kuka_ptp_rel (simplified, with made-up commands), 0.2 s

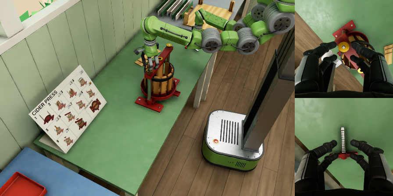R joints 24 1 17 75 145 109 65, 455 -365 54, 5 -3 -100, 57 82 1, 30, tips 18 -23 147, 18 23 147, -18 23 146, -18 -22 146. L joints 11 39 38 33 125 142 -114, 649 305 325, 0 0 -100, 68 -74 0, 34, tips 18 25 147, 18 -25 147, -18 -25 147, -18 25 147. Torso joints 796. Base. Camera 386 1352 1228, 17 -66 -73, -97 -26 0

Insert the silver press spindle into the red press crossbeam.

R: PTP_REL {A1 0.02, A2 0.79, A3 -1.30, A4 -1.27, A5 1.22, A6 -2.48, A7 1.21}
R: GRIP(30.4)
L: PTP_REL {A1 0.00, A2 0.05, A3 -0.06, A4 -0.01, A5 0.02, A6 -0.03, A7 0.03}
L: GRIP(33.4)
